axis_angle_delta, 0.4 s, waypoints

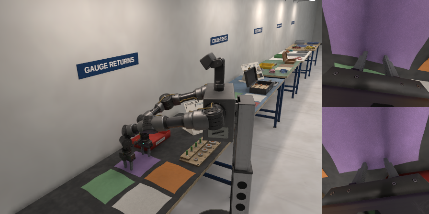R 583 -44 22, 0 0 -100, 94 -34 0, 48. L 654 143 21, 0 0 -100, -94 35 0, 45. Base. Camera 33 1450 985, 25 -91 -34, -97 -25 -5

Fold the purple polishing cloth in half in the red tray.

right position: 0.0 0.0 -1.1; rotation: 0.21 -0.98 0.00 0.1
left position: 0.0 -0.1 -1.0; rotation: -0.17 -0.84 -0.51 0.1
base: 0.0 0.0 0.0
